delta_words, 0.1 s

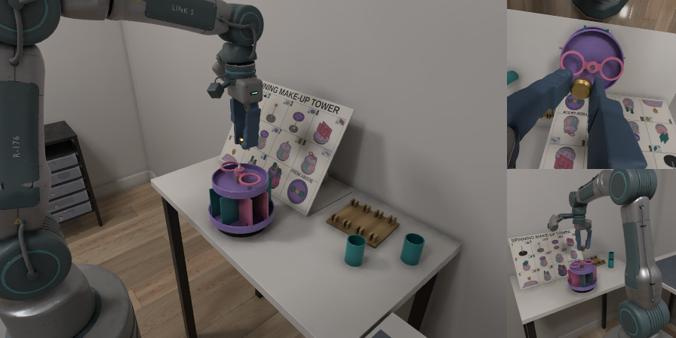R -33 339 746, -1 100 0, -48 0 88, 27. Base. Camera 1370, -1 49 87, 100 2 0

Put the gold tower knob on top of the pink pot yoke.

R left 15 down 7 away 7 ccw 7 close 27 B500500500
